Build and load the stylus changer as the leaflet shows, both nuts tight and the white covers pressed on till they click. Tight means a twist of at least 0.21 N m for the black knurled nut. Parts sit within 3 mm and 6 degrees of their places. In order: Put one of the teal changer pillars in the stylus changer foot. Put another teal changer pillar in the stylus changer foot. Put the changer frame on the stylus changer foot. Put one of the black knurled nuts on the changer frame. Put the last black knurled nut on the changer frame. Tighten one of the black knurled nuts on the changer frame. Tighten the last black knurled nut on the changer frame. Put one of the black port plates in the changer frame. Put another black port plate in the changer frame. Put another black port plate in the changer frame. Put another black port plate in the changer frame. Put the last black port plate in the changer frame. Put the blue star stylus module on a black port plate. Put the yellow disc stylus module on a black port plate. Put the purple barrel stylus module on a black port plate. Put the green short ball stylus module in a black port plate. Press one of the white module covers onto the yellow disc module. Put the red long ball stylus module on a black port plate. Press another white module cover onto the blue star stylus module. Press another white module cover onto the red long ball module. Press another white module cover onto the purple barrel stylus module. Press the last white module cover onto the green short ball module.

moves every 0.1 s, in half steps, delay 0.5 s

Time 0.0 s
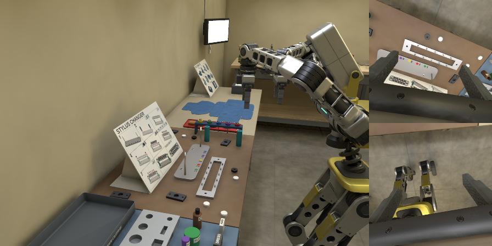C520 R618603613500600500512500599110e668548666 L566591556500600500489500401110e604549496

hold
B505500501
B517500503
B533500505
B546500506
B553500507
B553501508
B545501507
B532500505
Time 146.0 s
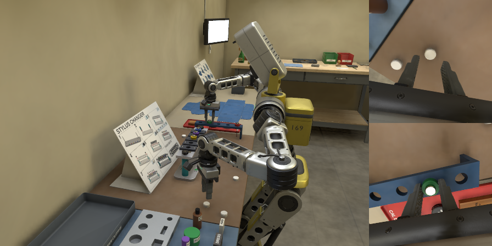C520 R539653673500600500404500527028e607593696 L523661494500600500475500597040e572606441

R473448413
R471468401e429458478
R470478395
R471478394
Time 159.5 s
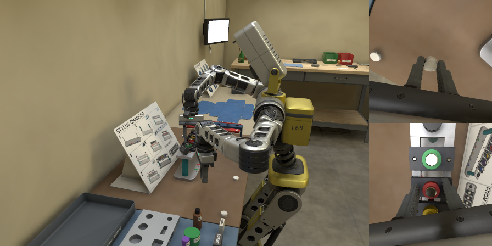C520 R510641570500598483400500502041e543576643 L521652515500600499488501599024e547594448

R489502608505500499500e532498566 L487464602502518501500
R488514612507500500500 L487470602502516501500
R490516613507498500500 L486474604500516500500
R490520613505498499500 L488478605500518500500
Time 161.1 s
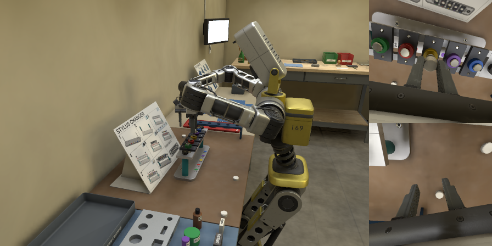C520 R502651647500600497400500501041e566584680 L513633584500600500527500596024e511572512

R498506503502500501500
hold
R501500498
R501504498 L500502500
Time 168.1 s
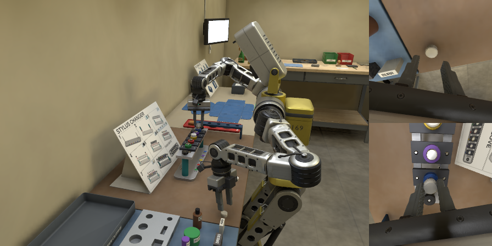C520 R520636608500600500400500500024e559571668 L539667479513598488571500570040e588603440

R500496500 L497500501
R500488500
R500486500
hold
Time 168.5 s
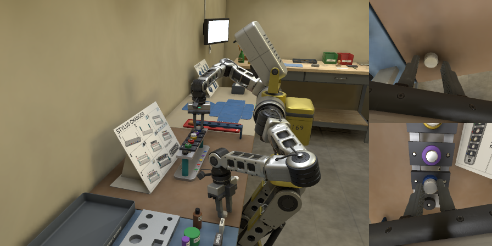C520 R520638608499600500400499501024e558572668 L540672479512598487571501570024e587603440

hold
L500498500
L500482500
L498464503
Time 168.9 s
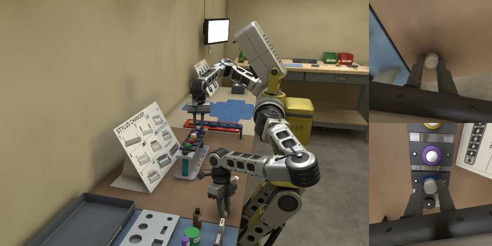C520 R519637608500600500400500500024e558571668 L540672479512598487571500570024e587603440

L485446524
L471436548
L457442570
L449454584
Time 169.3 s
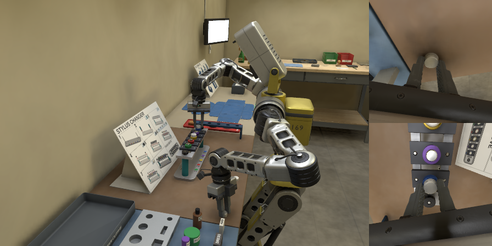C520 R519636608500600500400500500024e559571668 L539671479512598487571500570024e587603440

L446460589
L447460592
L447458592
L447460592e390458562
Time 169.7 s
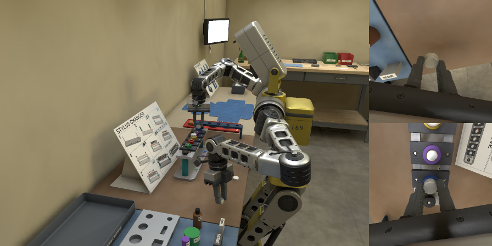C520 R520636608500600500400500500024e559571668 L534659488512598487571501570024e574602440

L451460592e403452572
Re503496499 L458460596
L466462599
L473464603
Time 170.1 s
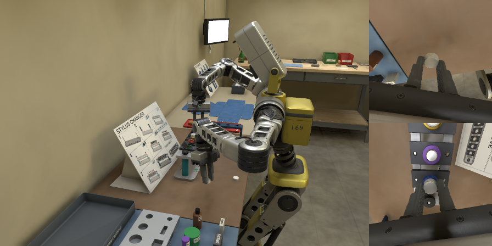C520 R520636608500600500400500500024e559571668 L523650507512598487571501570024e545594449

L481466605
L487466607
L494468606
L498470607
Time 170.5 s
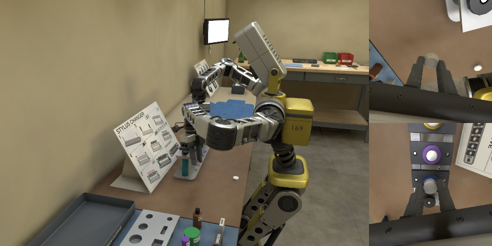C520 R519636608500600500400500500024e559571668 L513641528512598487571501570024e526584466

L499472605
L499478598e483480593
L501502564e491492560
L501524526
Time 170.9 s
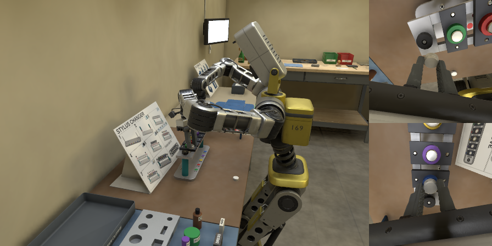C520 R519636608500600500400500500024e559571668 L510634551512598487571501570024e514578487

L498522503
hold
hold
hold
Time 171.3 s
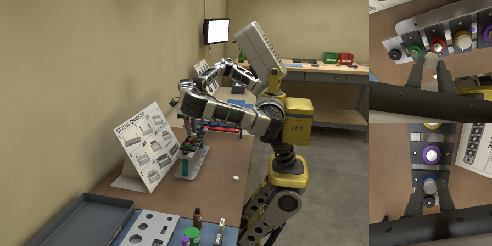C520 R519636608500600500400500500024e559571668 L511630570512598487571501570024e510574506

R500508500 L501510498
R500514500500500500513 L504520498
R500512500 L503526499
L500528500
L500526500
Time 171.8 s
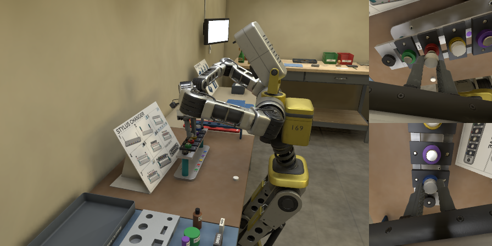C520 R520636608500600500400500500024e559571668 L510633571512598487571501570024e510576506

L500522500
L501514498501500498500
R497500501 L501506498
R497484501 L501496498
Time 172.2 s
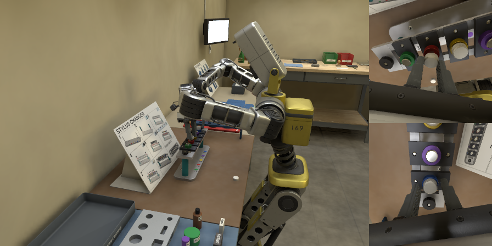C520 R519638608500600500400500500037e558572668 L511637571512598487571501570024e509578506

R495468501499504502500 L501486498
R474466512495514501500 L500486500
R448474527488526500503
R422494539485532502500e499514509
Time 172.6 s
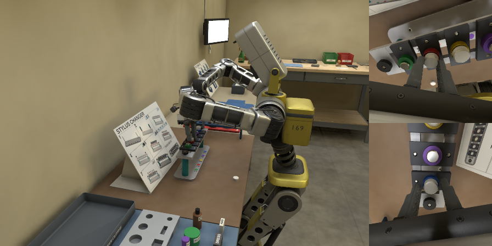C520 R520638608500600500400500500037e558572668 L511638571512599488571500570024e509578506

R409514546486532503500e492522505
R406528546486534503500e487530499
R408536544485534505500e481536496
R410544544486534508500e480540495
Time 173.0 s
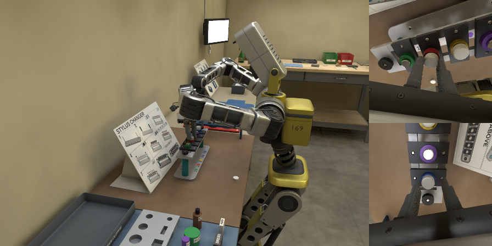C520 R516632610499600497400500507037e560571669 L511636571512598488571500570024e510578506

R413554543488534509500e479544492
R416562542488534509500e478546487
R418566539488534509500
R421566538489534510500
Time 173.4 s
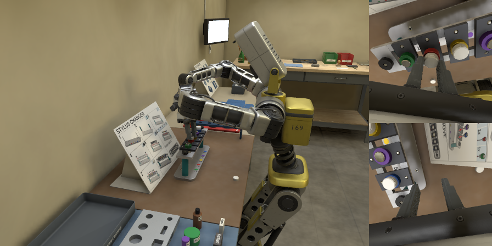C520 R497636619496599487405500532040e557577669 L511636571513598488571500570024e510578506

R427562535489532510500
R450552524491522506500
R476540509495514504500
R490522501
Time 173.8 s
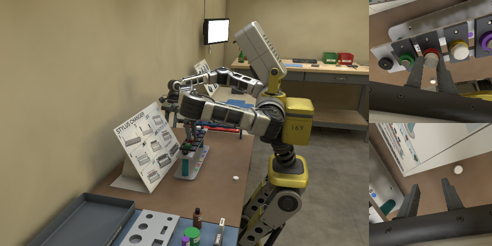C520 R478647629486597479416500555040e552587666 L511636571513598488571500570024e510578506

R497508501501502503500
hold
hold
R501520498 L500508500
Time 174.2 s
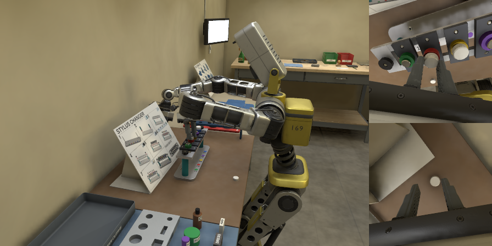C520 R466659635477594476428501570040e548597662 L511636571513598488571500570024e510578506

R501540498 L500514500500500500513
R500550500 L500512500
R500546500e498516492
R500532500e495512492
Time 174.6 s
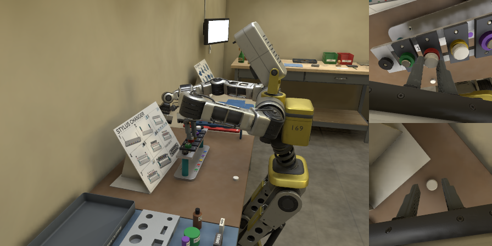C520 R465661635476594476430500571040e548597662 L511636571513598488571500570024e510578506

R498516499
hold
hold
R500498500500500500460
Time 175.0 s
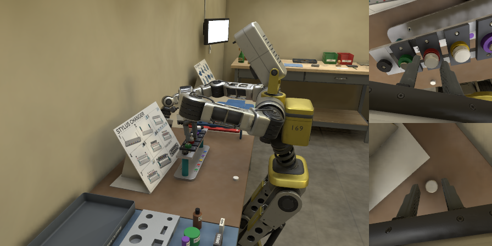C520 R465669635476594476430500571040e548602661 L511638571513598488571500570037e509578506

hold
R500500500
hold
L502498501
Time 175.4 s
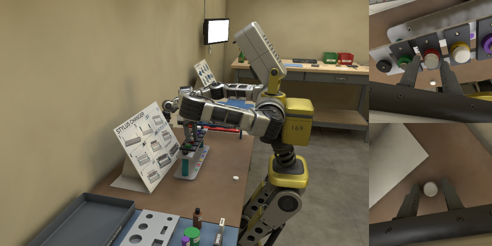C520 R465672635476594476430500571040e547603660 L511638571513598488571500570037e509579506

L502486501
L504474498
L524476484495506497500
L548488471491510492503
L566512461489512491500
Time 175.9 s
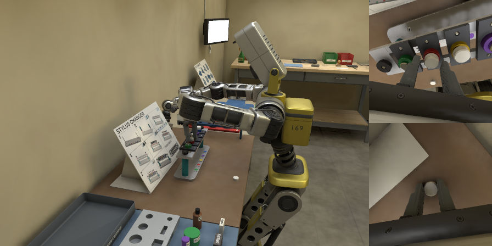C520 R465672635476594476430500571024e547603660 L511638571513598488571500570037e509579506

R500498500 L575534454489512491500e501506479
R500484500 L578544452489510491500
R503464499 L578544452490510489500
R510436495 L580546453489512491500
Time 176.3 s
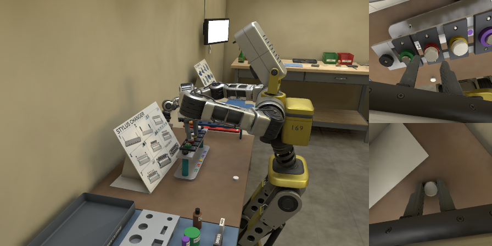C520 R465672635476594476430500571024e547603660 L514634568514598485573500568038e510577504

R523416488 L579546454489512491500
R547418477e533438541 L577544453489510491500
R569432467e544440548 L577544453489510491500
R585446460e547446545 L575544454490512494500
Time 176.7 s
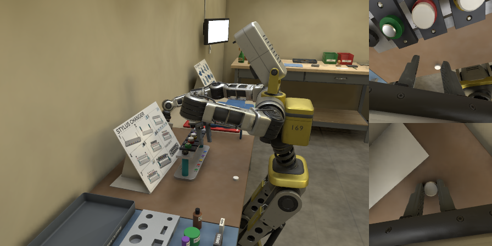C520 R465670635476594476430500571024e548601661 L530641559518595476578501562040e510579501

R591454457 L567542459490510494500
R591458457 L544536473491506495500
R589458453 L520530486495504497500
R585458449e533462515 L507518497
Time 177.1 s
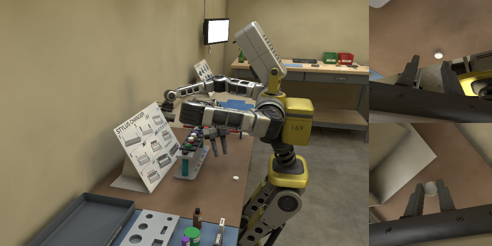C520 R473654631475594476430499571024e555589670 L547651548522592467583500555040e508584502

R582456442e525460506
R572456431e509462494
R559458421e494462480
R549462415e482464468
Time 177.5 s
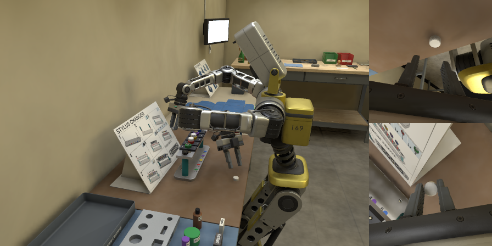C520 R492644622475594476430499571024e565580677 L559659541523588459587501550040e507590507

R543470418e479466461
R528496447
R512520477
R501522494
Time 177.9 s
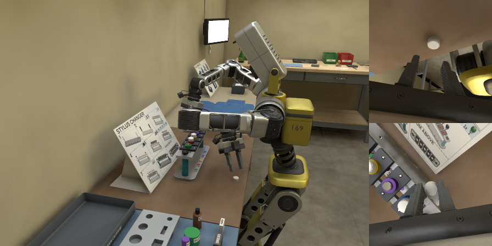C520 R508634609475594476430499571024e567572676 L560661541523588459587500549040e507591507

hold
hold
hold
L500520500
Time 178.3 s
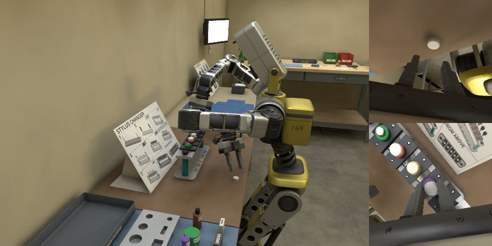C520 R515631595475594477430500571024e563568670 L560661541523588459587500549040e507591507

L501540498e498518511
L501550498
L502546501
L502532501
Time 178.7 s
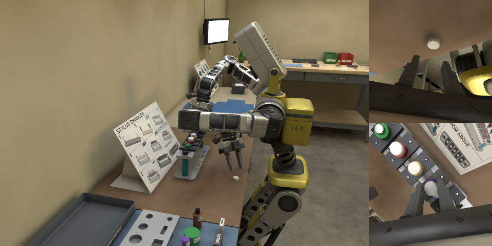C520 R515633595476594476430500571024e563568670 L560661541523588459587500549040e507591507

L499514502
L500504500
hold
hold
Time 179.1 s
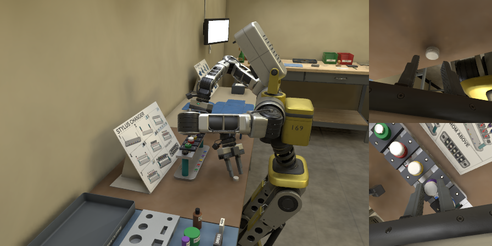C520 R515633595476594476430500571024e563568670 L560670541523588459587500549040e507596509

L500500500501500498460
hold
hold
hold
L500498500
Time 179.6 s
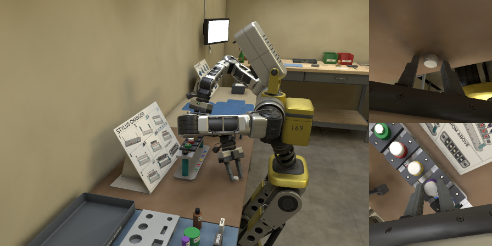C520 R515633595476594476430500571024e563568670 L560672541523588459587500549040e506597510

L500484500
R502502501 L497464501
R502510501 L489436503
R502520501 L474416508
R502526501 L450418517
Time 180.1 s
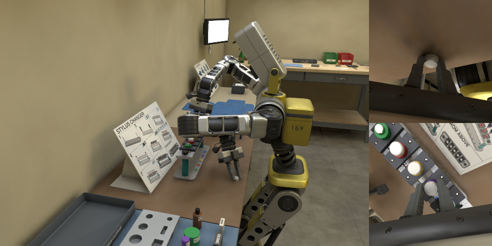C520 R515633595476594476430500571024e563568670 L560672541524588459587499549024e507597509

R502526501 L429430525
R500526500 L414442530
R500522500 L407448530
R500516500 L404452531
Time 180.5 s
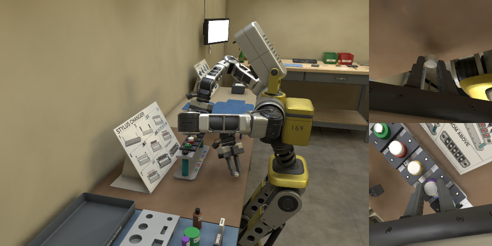C520 R515634595476594476430500571024e562569670 L558662541523588460587499549024e507589506

R500504500 L404454531e504472512
R500494500 L404454531499502502500e508456526
R500486500 L407452530e511446532
R500486500 L409454531e515442542
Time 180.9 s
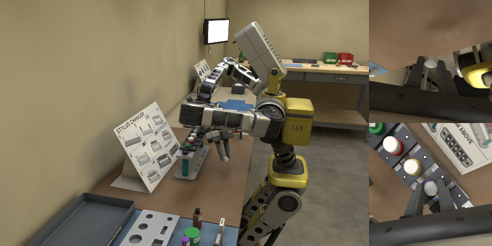C520 R516638595475594476430499571024e562571671 L543647547524588460587499549024e509582502

R500492500 L415460528e514452543
L442484519e506480532
L471508508
L491514504
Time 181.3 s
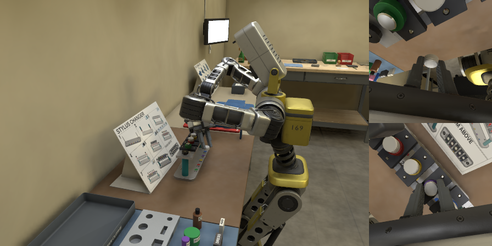C520 R516637595476594476430500571024e562570671 L522637553524588459587499549024e511574506

hold
L500502500
hold
R500502500 L500502500
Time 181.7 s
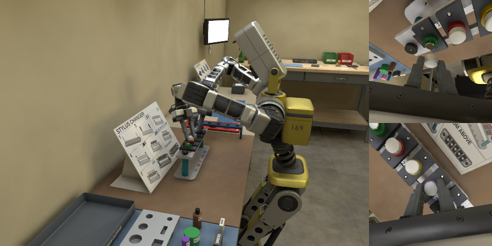C520 R516636595476594476430500571024e562570671 L507631558524588459587500549024e512569513

R500508500 L500510500
R500514500500500500513 L500520500
R500512500 L500526500
L500528500
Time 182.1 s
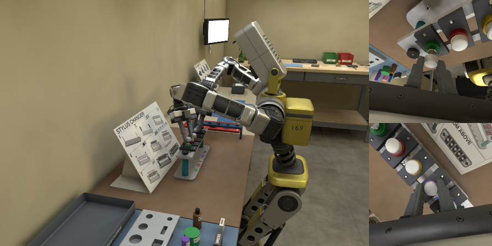C520 R516636595476594476430500571024e562570671 L507632559523588459587500549024e512569513

L500526500
L500524500
L500516500
R498498499 L500504500
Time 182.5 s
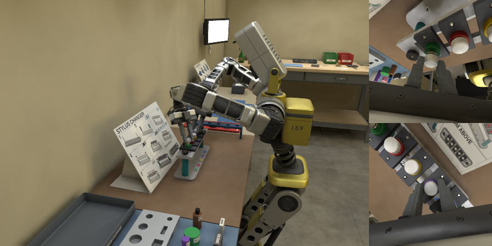C520 R516638595476594476430500571037e562571671 L507635559523588459587500549024e511571513

R497484501 L500494500
R501468505501500498500e512480500 L500486500
R511458535506500494500 L500486500
R521460566510500492500
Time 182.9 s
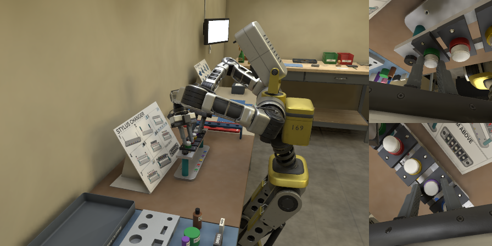C520 R516638595475594476430500571037e562571671 L507638559523588458587500549024e511572514

R529474590512500488500
R534488602513500487500
R535494608513500487500e564510546
R537496609513500487500e566512542
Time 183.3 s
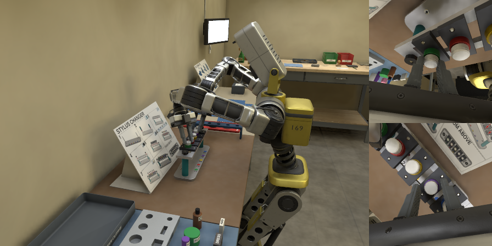C520 R516633596477594477430500571037e565568672 L507636559523588459587500549024e511571513

R537496609513500487500e564514537
R536496611513500487500e561516530
R535494608514500488500
R533496600514500488500
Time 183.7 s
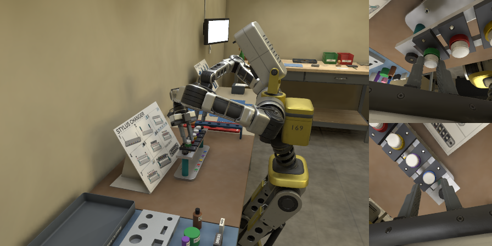C520 R522628616484598485430500571037e577569682 L507636559523588459587500549024e511571513

R523502575511500490500
R513508548507500492500
R507508523
hold
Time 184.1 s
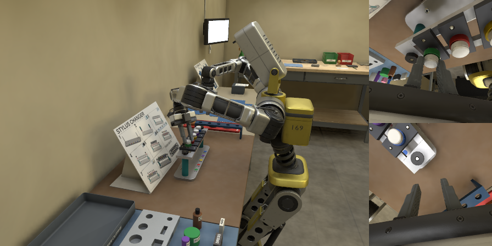C520 R530627639493600493430500571037e591573689 L507636559523588459587500549024e511571513

hold
hold
L500508500
L500514500500500500513
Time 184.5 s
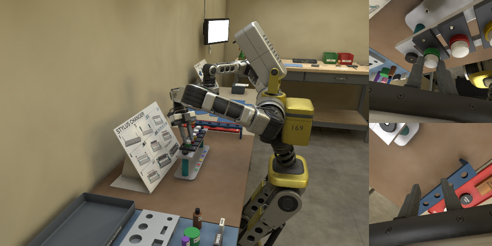C520 R535627653500600499430500571037e596576691 L507636559523588459587500549024e511571513

L500512500
hold
hold
L500498500
L500482500502500501500
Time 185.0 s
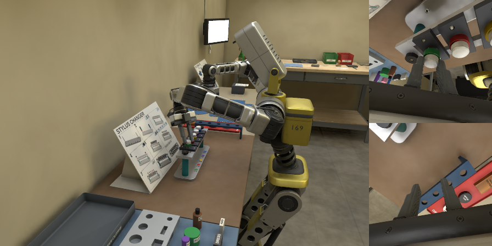C520 R535628653500600500430500571037e596576691 L507637559523588459587500549026e511572513

L505466499503500502500
L529458494514500508500
L555460487527500514500
L578472479534500518500e531466407
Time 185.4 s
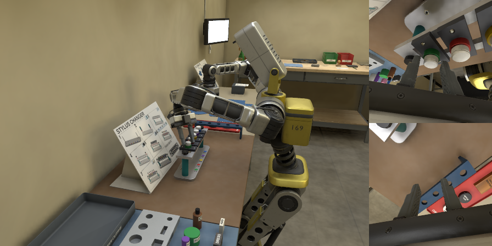C520 R535628653500600500430500571037e596576691 L507638559523588459587500549037e511572513

L592484476534500518500e535474407
R500500500 L596490476534500518500e540482412
L591492478532500517500
L569498483525500513500
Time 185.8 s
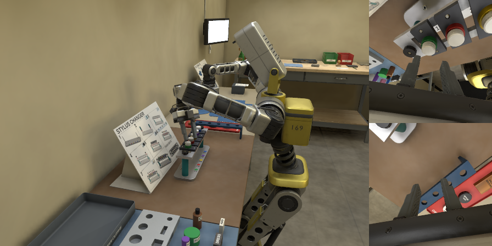C520 R535628653500600500430500571037e596576691 L513630557518593468587500549037e514567504

L541504490516500508500
L518504497
hold
hold
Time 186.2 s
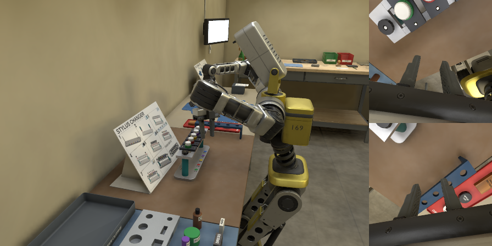C520 R535628653500600500430500571037e596576691 L532627552504600492588500548037e522562486

hold
L500502500
hold
hold
